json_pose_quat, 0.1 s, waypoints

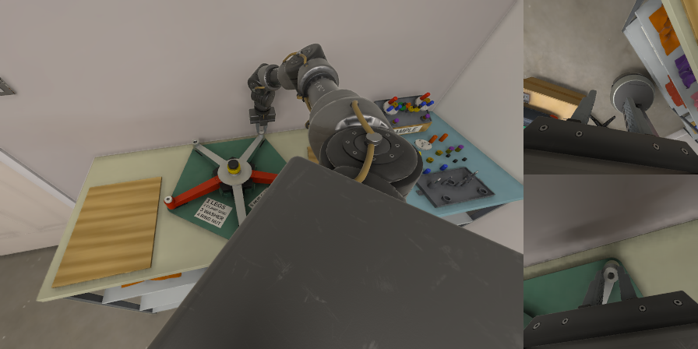R 509 -709 79, 14 -16 -98, -74 -67 0, 24. L 398 311 203, 0 0 -100, -12 -99 0, 51. Base. Head -57 52. Camera 89 -62 710, 34 -52 -79, -84 -54 0
{"right": {"position": [0.509, -0.709, 0.079], "rotation": [0.045, 0.908, -0.404, 0.099], "gripper": 0.024}, "left": {"position": [0.398, 0.311, 0.203], "rotation": [0.002, -0.998, 0.058, 0.000], "gripper": 0.051}, "base": [0.000, 0.000, 0.000], "head": [-0.998, 0.907]}

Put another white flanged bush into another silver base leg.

{"right": {"position": [0.509, -0.710, 0.060], "rotation": [0.044, 0.909, -0.403, 0.096], "gripper": 0.013}, "left": {"position": [0.399, 0.310, 0.202], "rotation": [0.000, -0.998, 0.062, 0.006]}, "head": [-0.990, 0.907]}
